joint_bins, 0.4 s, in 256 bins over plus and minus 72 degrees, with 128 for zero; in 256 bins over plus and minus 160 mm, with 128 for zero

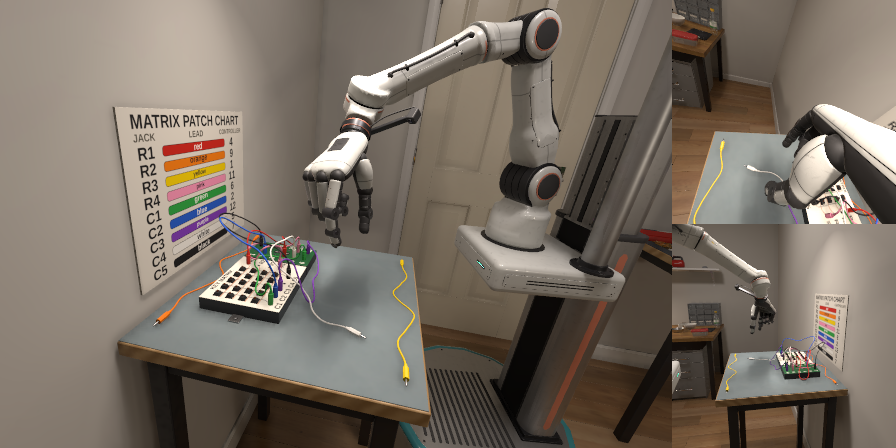R joints -17 15 104 -121 -54 134, 558 304 199, -20 13 -97, 59 81 -1, 47, tips 22 19 177, 21 113 178, 9 62 106, -14 57 94, -30 56 85. Torso joints 516. Base. Camera 587 861 413, 0 -94 -34, -100 -3 9

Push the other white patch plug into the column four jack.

125 144 131 156 132 117 87 128 128 128 128 128 128 128 128 128 128 128 128 128 128 128 128 128 128 128
